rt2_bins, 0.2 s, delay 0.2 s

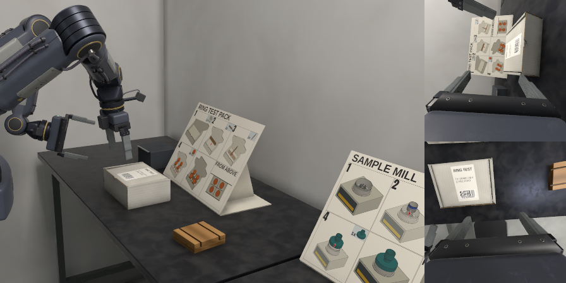R 474 -104 194, 14 0 -99, 1 -100 0, 110. L 447 114 176, 88 -41 -24, -26 0 -96, 110. Base. Camera -20 -1374 587, 52 81 -26, 84 -54 2

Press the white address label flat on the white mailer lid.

1 128 128 128 128 128 128 1 128 128 128 128 128 128 0 128 128 128
